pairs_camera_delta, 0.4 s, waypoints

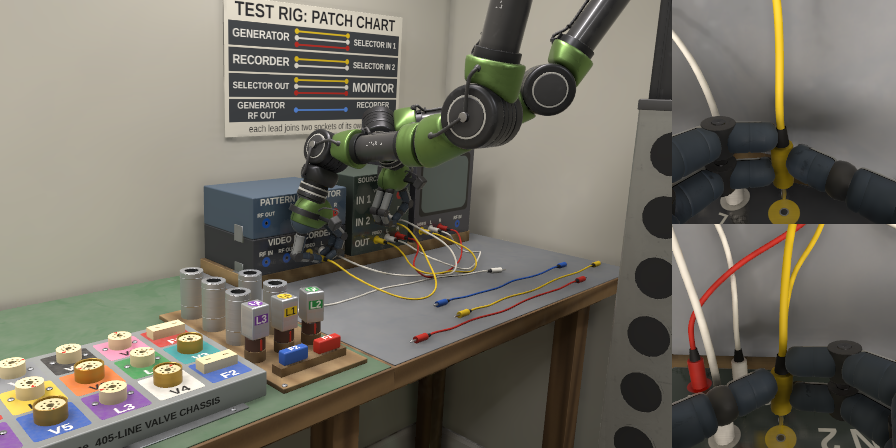R 126 5 1454, -5 96 26, -66 16 -73, 4, tips 0 -12 126, 12 9 129, -12 9 130. L -27 79 1334, 20 86 47, -79 42 -45, 4, tips 0 10 126, 12 -11 129, -12 -11 130. Base. Camera 413, 3 -98 -21

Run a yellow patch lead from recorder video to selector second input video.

R: position x=-10 y=-2 z=+10 rotation rx=+0.1 ry=+0.0 rz=+0.0 grip=-4 thumb thumb_x=+0 thumb_y=+9 thumb_z=-4 index index_x=+0 index_y=-8 index_z=-4 middle middle_x=+0 middle_y=-9 middle_z=-5 | L: position x=-9 y=-2 z=+11 rotation rx=+0.6 ry=-0.1 rz=+0.4 grip=-4 thumb thumb_x=+0 thumb_y=-9 thumb_z=-5 index index_x=+0 index_y=+7 index_z=-4 middle middle_x=+0 middle_y=+10 middle_z=-5
